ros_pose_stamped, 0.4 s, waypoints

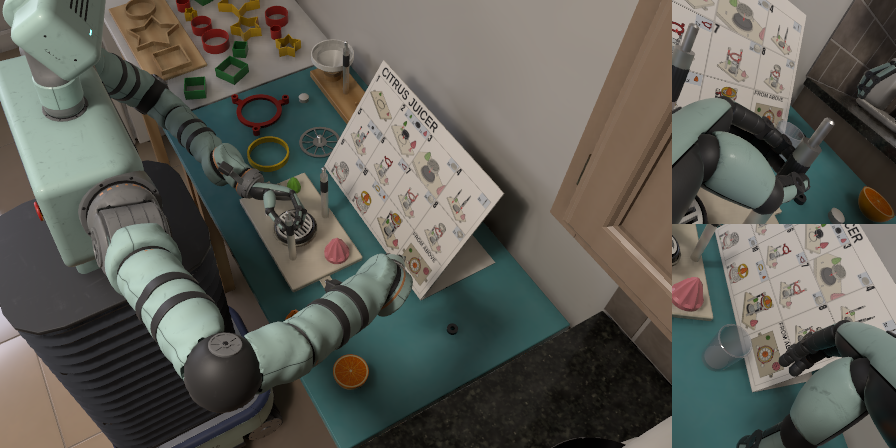R 392 -398 992, 0 1 -100, 76 65 0, 65, tips 12 0 104, 17 78 106, 4 78 105. L 320 -145 927, -21 -95 -22, -98 22 -1, 10, tips 13 -30 103, 18 -52 104, 3 -53 104. Base. Camera 33 -878 1999, 28 52 -81, 88 -48 -1
right_pose: {position: {x: 0.3917, y: -0.3978, z: 0.9922}, orientation: {x: -0.419, y: -0.908, z: -0.002, w: 0.003}}
right_gripper: {position: 0.0654}
right_thumb: {thumb_x: 0.0125, thumb_y: 0.0001, thumb_z: 0.1042}
right_index: {index_x: 0.0173, index_y: 0.0780, index_z: 0.1055}
right_middle: {middle_x: 0.0037, middle_y: 0.0782, middle_z: 0.1051}
left_pose: {position: {x: 0.3202, y: -0.1448, z: 0.9273}, orientation: {x: 0.487, y: -0.612, z: 0.391, w: 0.486}}
left_gripper: {position: 0.0098}
left_thumb: {thumb_x: 0.0133, thumb_y: -0.0298, thumb_z: 0.1031}
left_index: {index_x: 0.0176, index_y: -0.0517, index_z: 0.1042}
left_middle: {middle_x: 0.0031, middle_y: -0.0526, middle_z: 0.1037}
base: {forward: 0.0000, left: 0.0000, turn_left: 0.000}

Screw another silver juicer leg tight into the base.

right_pose: {position: {x: 0.3918, y: -0.3976, z: 0.9923}, orientation: {x: -0.419, y: -0.908, z: -0.002, w: 0.003}}
right_gripper: {position: 0.0652}
right_thumb: {thumb_x: 0.0126, thumb_y: -0.0002, thumb_z: 0.1041}
right_middle: {middle_x: 0.0039, middle_y: 0.0789, middle_z: 0.1058}
left_pose: {position: {x: 0.3250, y: -0.1417, z: 0.9276}, orientation: {x: 0.398, y: -0.675, z: 0.318, w: 0.534}}
left_gripper: {position: 0.0000}
left_thumb: {thumb_x: 0.0163, thumb_y: -0.0552, thumb_z: 0.0901}
left_index: {index_x: 0.0168, index_y: -0.0350, index_z: 0.0971}
left_middle: {middle_x: 0.0035, middle_y: -0.0450, middle_z: 0.1006}
base: {forward: 0.0001, left: 0.0003, turn_left: 0.001}
